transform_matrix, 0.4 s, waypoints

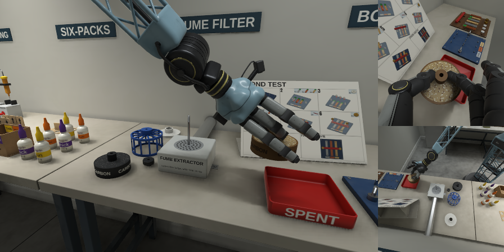R 1095 -209 170, 77 -17 -61, -20 -98 2, 21, tips 0 -23 175, 30 96 176, 0 22 178, -30 95 176. Camera 720 -564 334, 36 88 -31, 93 -38 0
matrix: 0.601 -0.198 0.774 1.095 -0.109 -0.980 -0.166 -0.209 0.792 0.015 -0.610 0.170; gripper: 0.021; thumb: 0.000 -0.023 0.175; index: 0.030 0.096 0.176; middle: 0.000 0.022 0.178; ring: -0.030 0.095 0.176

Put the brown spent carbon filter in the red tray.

matrix: 0.583 -0.270 0.766 1.142 -0.150 -0.963 -0.225 -0.275 0.798 0.016 -0.602 0.114; gripper: 0.006; thumb: 0.000 -0.008 0.169; middle: 0.000 -0.003 0.168
